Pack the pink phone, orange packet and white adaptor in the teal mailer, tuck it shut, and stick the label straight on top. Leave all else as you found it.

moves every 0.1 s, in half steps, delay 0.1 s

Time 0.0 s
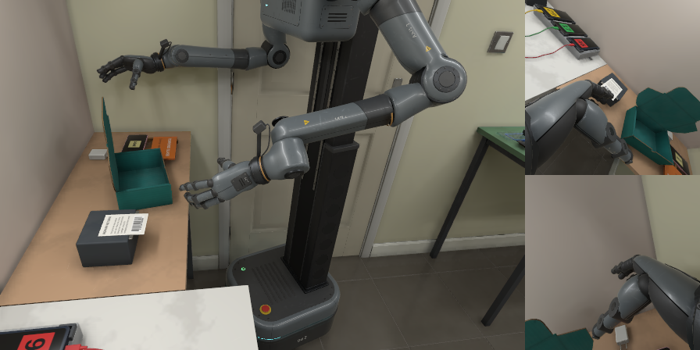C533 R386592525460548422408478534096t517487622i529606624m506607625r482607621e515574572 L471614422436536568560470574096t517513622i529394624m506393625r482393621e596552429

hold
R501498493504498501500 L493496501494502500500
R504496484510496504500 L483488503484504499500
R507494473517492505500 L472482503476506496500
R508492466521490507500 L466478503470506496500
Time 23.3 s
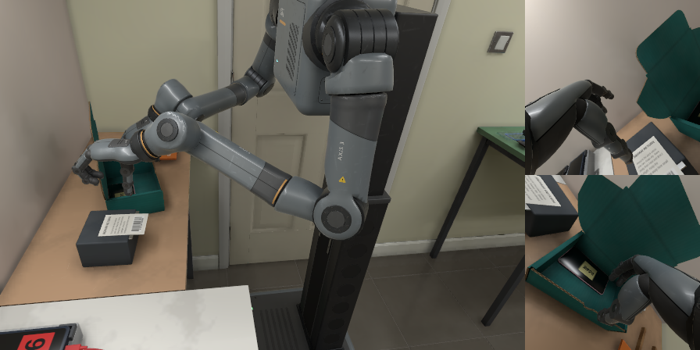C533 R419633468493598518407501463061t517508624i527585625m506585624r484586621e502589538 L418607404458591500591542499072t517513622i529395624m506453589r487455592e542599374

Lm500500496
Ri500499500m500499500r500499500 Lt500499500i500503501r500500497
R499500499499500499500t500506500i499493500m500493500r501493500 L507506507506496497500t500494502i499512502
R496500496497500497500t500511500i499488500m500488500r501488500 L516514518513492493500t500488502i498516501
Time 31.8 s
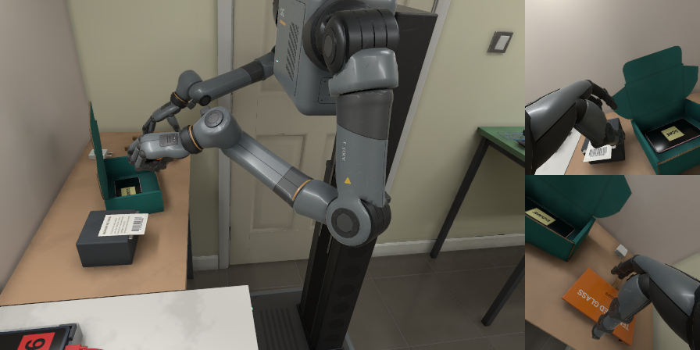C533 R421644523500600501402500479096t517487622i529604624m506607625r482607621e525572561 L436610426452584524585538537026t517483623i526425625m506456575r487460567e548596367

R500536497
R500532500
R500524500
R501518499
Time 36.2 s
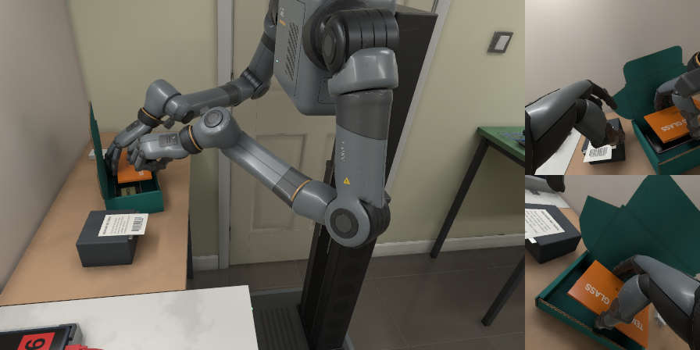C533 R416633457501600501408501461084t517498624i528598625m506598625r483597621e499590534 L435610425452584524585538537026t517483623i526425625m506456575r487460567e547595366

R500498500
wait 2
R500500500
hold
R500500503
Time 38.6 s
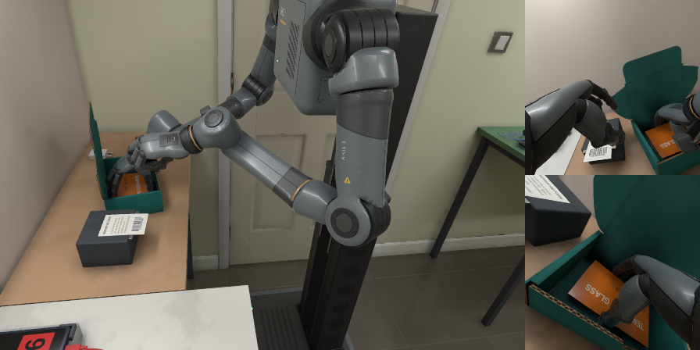C533 R413653456495600499408495460084t516498624i528598625m506598624r483597621e501594528 L436610426452584524585538537026t517483623i526425625m506456575r487460567e547595366

R497504506m500502500r500502500
R497502506t500499500i500502500m500502500r500503500
R499500504t500499500m500503500r500503500
R499496504t500498500i500502500
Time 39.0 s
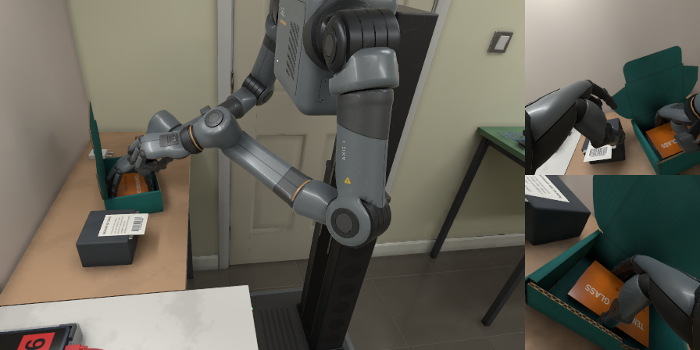C533 R413653456495600499408495460088t516496624i528600625m506600624r483599621e501594528 L436610426452584524585538537026t517483623i526425625m506456575r487460567e547595366

R501484501t500499500
R501466499
R504444499500500500500t500499500i500499500r500501500
R504430499497500503500t500498499
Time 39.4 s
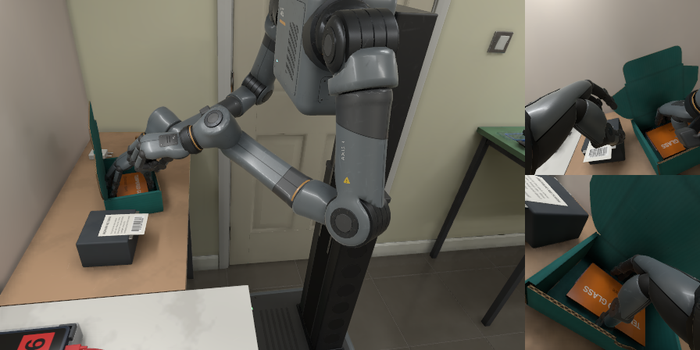C533 R413650457496600499408496460091t516494624i529602625m506602624r483601621e501593529 L435610426452584524585538537026t517483623i526425625m506456575r487460567e547595366

R506432506493500507500t501498500r500501500e506490528
R507440513490500510500t501498500
R507454521486500517500
R507468524483500520500
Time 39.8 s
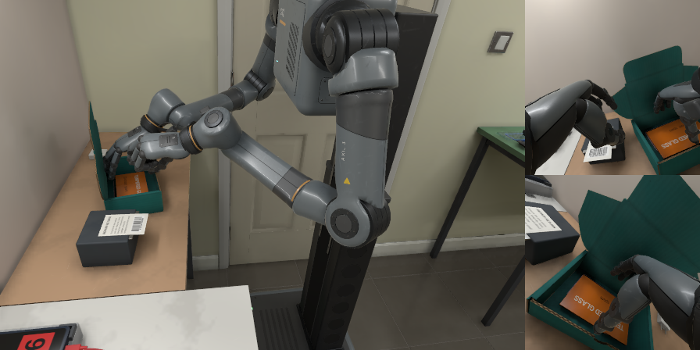C533 R414636458491599494409490461093t517492623i529601625m506602624r482602621e503591535 L436610425452584524585538537026t517483623i526425625m506456575r487460567e547596366

R506482523485500519500
R504488516489500514500
hold
hold
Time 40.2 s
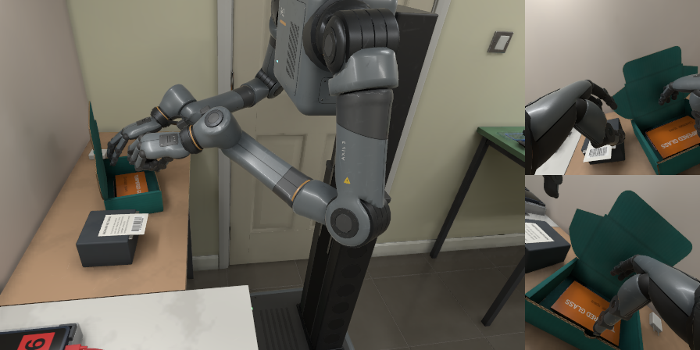C533 R415630462478596484411474463094t517491623i529601625m506602624r482602621e513591540 L436610426452584524585538537026t517483623i526425625m506456575r487460567e547596366

R500502500
hold
hold
hold
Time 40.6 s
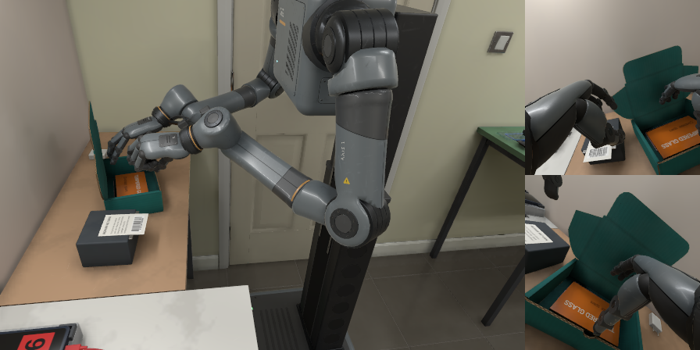C533 R415630462478596484411473463094t517491623i529601625m506602624r482602621e513591540 L435610426452584524585538537026t517483623i526425625m506456575r487460567e547596366

Ri500501500m500499500
Rt500499500i500502500m500485499r501492501
Rt500497499i500502499m500457485r503465494
Rt500496499i500502499m500450466r504445473
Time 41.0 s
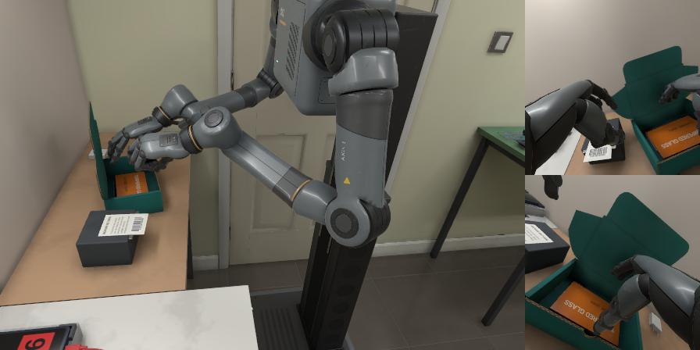C533 R415630462478596484411473463093t517492623i529603625m506598624r483600621e513591540 L436610426452584524585538537026t517483623i526425625m506456575r487460567e547596366

Rt500497499m500462455r503451449
Rm500483467
hold
Rm500499495r500499493
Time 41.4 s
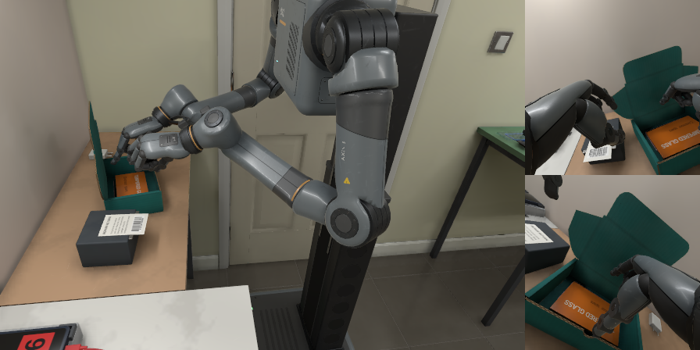C533 R415630462478596484411473463069t517488622i529601625m506545580r487540576e513591540 L436610426452584524585538537026t517483623i526425625m506456575r487460567e547596366

Rr500500495
hold
Rr500501498
hold
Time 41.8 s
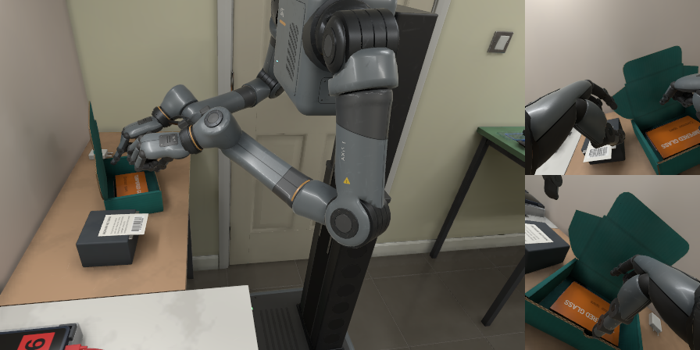C533 R415630462478596484411473463069t517487622i529601625m506544575r487540567e513591540 L436610426452584524585538537026t517483623i526425625m506456575r487460567e547596366

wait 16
R490496524497504497500t500510502i500497500
R481492551497508492500i499492500
R471492575496512487500t500509501i499491499
R466494589494516486500t500505500
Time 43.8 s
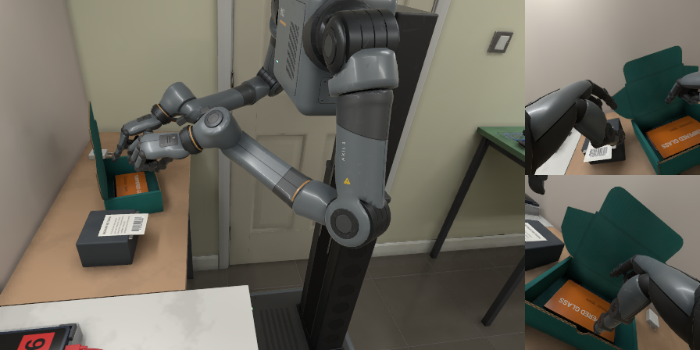C533 R413630467480597483409475466059t517495624i528596627m506544575r487540567e513589542 L436610425452584524585538537026t517483623i526425625m506456575r487460567e547596366

R463500598493516485500t500503500i500500499
R461506597494516483500i500499500
R453514591496516484500t500504500i500495500m500500499r500500499e471466530
R446524581496514487500t500501500i500499500m500499500r500499500e462472519
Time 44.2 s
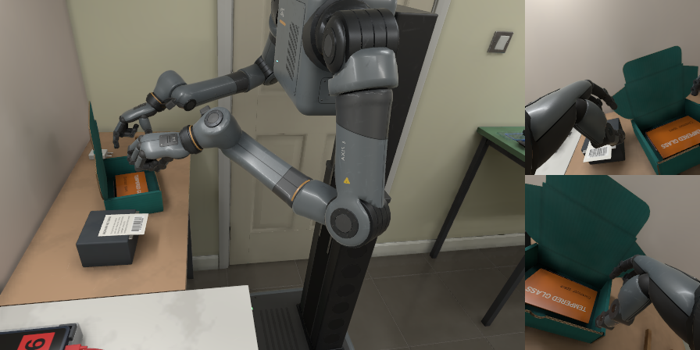C533 R406630487489597480404485478051t517500624i528591625m506544575r487540567e510582551 L436610426452584524585538537026t517483623i526425625m506456575r487460567e547596366

R431528567496514487500t500503500i500498500r500499500
R419528557497514489500t500501500i500502500r500500501
R410528549497512489500i500502500
R409528545497512489500m500501500
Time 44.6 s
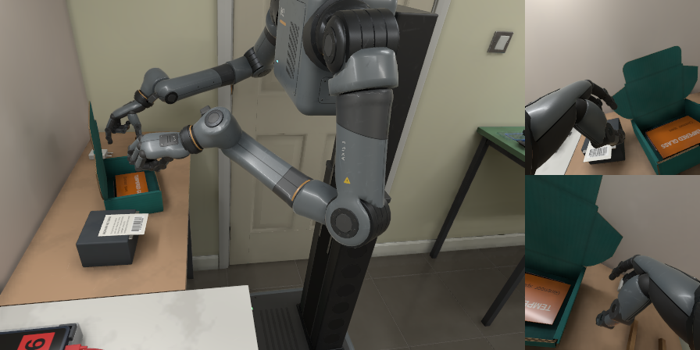C533 R391635502496597478401494488047t517503624i527588625m506543575r487540567e499577552 L436610426452584524585538537026t517483623i526425625m506456575r487460567e547595366

R410526541497512489500
R418524538498512490500r500500499
R437518530499508493500
R458514520499506496500
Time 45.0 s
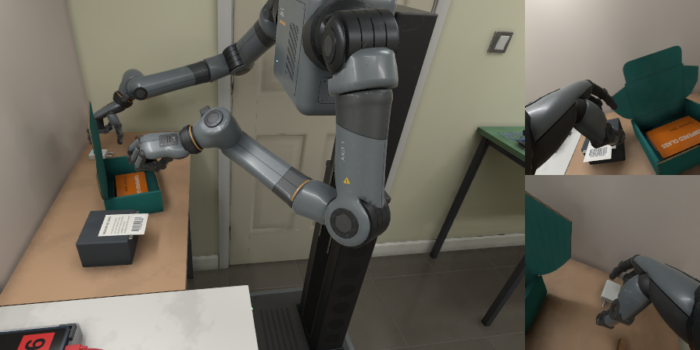C533 R373641511503597475400502497048t517503624i528590625m506544575r487540567e482575544 L435610426452584524585538537026t517483623i526425625m506456575r487460567e547596366

R479506510
hold
hold
R500500500
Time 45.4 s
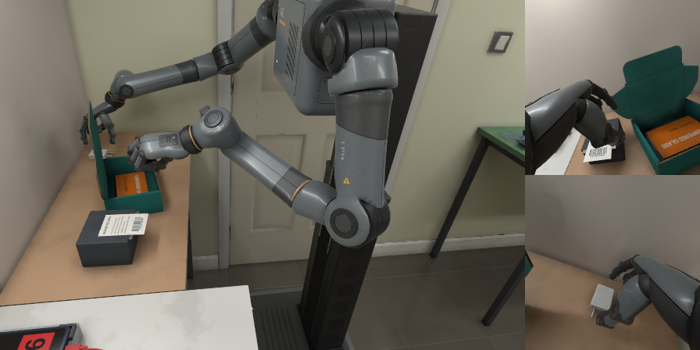C533 R367643514504596474400504499048t517503624i528590625m506544575r487540566e475573539 L435610426452584524585538537026t517483623i526425625m506456575r487460567e547596366

hold
hold
R497510497
R494522497
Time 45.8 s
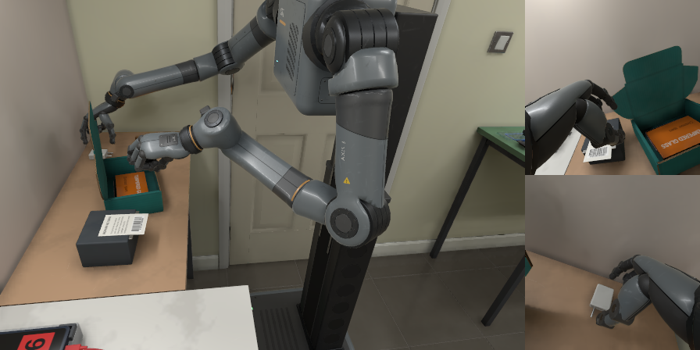C533 R367643514504597474400504499048t517503624i528590625m506544575r487540566e475573539 L435610426452584524585538537026t517483623i526425625m506456575r487460567e547596366

R493530496
R494532497
R494532497
R497530500
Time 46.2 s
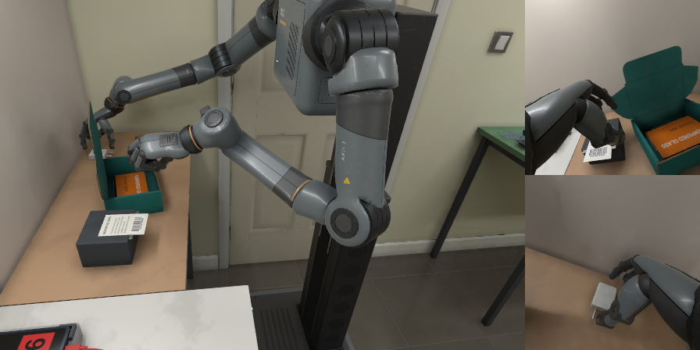C533 R365649514504597474400504499048t517503624i528590625m506544575r487540566e473574535 L436610426452584524585538537026t517483623i526425625m506456575r487460567e547595366

R499522499
R501516501
R500508500
hold
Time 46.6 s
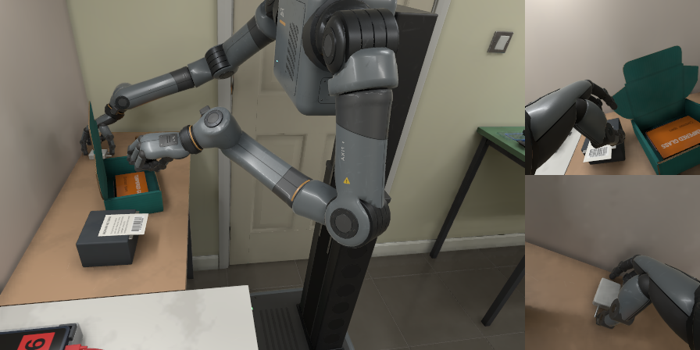C533 R365654514504597474400504499048t517503624i528590625m506544575r487540566e471575531 L436610426452584524585538537026t517483623i526425625m506456575r487460567e547596366

hold
hold
Rt500504500i500494500
Rt500510500i499489500
Rt500510500i499488500
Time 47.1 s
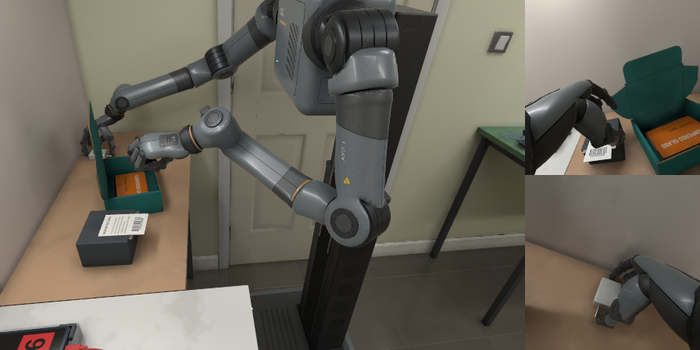C533 R365654513504597474400504499044t517505624i527587625m506544575r487540566e471575531 L436610426452584524585538537026t517483623i526425625m506456575r487460567e547596366

Rt500510500i499489500
Rt500509500i500502500
Rt500501500i500497500
Rt501505499i499490498m500500497r500500498
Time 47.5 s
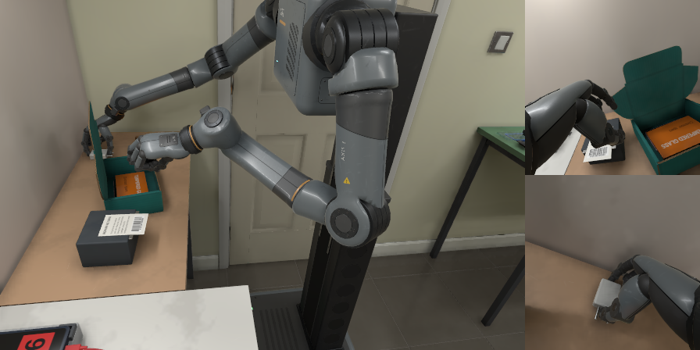C533 R365654513504597474400504499032t517514624i527581625m506544575r487540566e471575531 L436610426452584524585538537026t517483623i526425625m506456575r487460567e547595366

Rt501509499i499482497r500500497
Rt501513498m500500497r500500497
Rt502517498i499484497m500500497r500500497
Rm500500497r500500497
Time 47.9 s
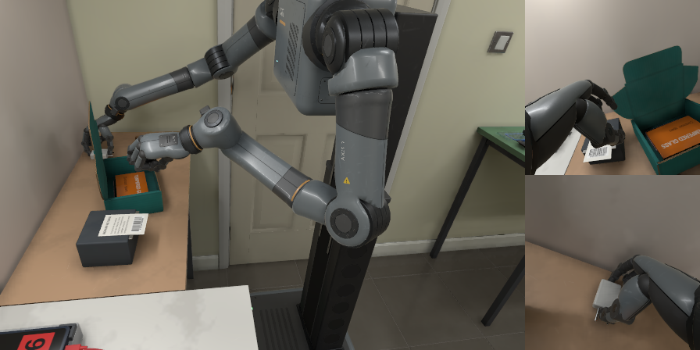C533 R365654514504597474400504499032t516512623i526576625m506544572r487540563e471575531 L435610426452584524585538537026t517483623i526425625m506456575r487460567e547596366

Rm500500497r500500497
Rm500500497r500500497
hold
Rm500500497r500501498
